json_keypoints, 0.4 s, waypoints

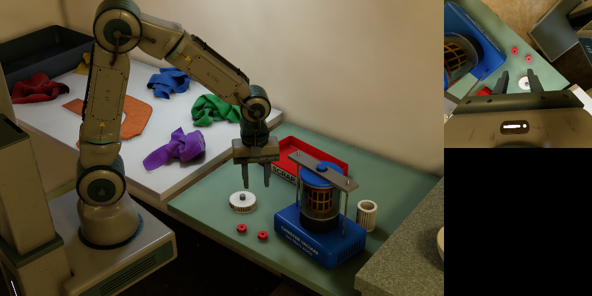R 371 -220 951, 1 0 -100, -78 62 -1, 40. Base. Camera -426 -1059 1792, 54 65 -54, 75 -66 -5
{"arm": {"points": [370.0, -220.5, 1070.9, 394.4, -239.1, 951.0, 347.3, -201.8, 950.7]}, "base": [0.0, 0.0, 0.000]}

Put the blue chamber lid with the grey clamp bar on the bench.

{"arm": {"points": [404.4, -268.8, 1149.8, 415.8, -296.9, 1029.9, 393.4, -241.1, 1029.8]}}
